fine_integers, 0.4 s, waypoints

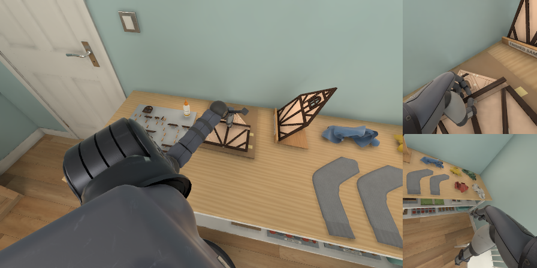R 324 -487 409, 0 0 -100, 100 0 0, 96, tips 15 -12 123, 21 106 124, 4 106 125, -13 107 122, -28 104 102. L 566 460 26, 18 -14 -97, -78 -63 -5, 1, tips 18 -34 107, 19 -56 108, 6 -44 69, -10 -41 61, -21 -40 55. Base. Head 55 50. Camera 94 63 652, 37 52 -77, 82 -58 0
32421,-48706,40912,-22214,-22214,2,9600,1492,-1204,12306,2112,10564,12424,394,10632,12533,-1255,10668,12163,-2816,10435,10223,56623,45960,2621,27678,-13300,3549,128,1782,-3361,10665,1887,-5617,10847,623,-4361,6864,-970,-4103,6123,-2127,-4020,5529,0,0,0,9565,8736

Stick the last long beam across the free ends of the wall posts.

32431,-48686,40914,-22212,-22215,5,9600,1492,-1200,12307,2112,10562,12425,393,10631,12533,-1256,10666,12164,-2816,10434,10224,56494,45758,1628,27679,-13563,3362,0,1769,-3567,10537,1946,-5224,10655,618,-4361,6854,-985,-4102,6157,-2097,-4026,5525,-1,4,-3,9547,8730
